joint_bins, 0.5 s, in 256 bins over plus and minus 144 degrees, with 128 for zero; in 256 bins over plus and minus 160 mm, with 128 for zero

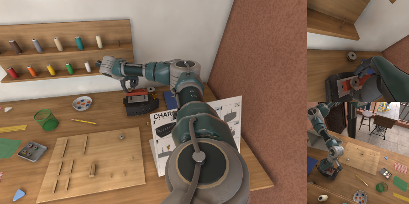R joints 67 66 -74 75 46 -92 104, 530 -554 180, -2 -1 -100, -7 -100 1, 35, tips 14 22 124, 24 72 126, 6 71 125, -10 40 63, -22 40 57. Torso joints 780. Base. Head -60 45. Camera 97 -76 704, 36 -61 -71, -86 -51 0

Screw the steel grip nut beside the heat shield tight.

123 139 129 136 136 158 90 93 128 128 128 128 128 128 128 128 128 128 128 129 129 128 129 128 128 128 128 128 128
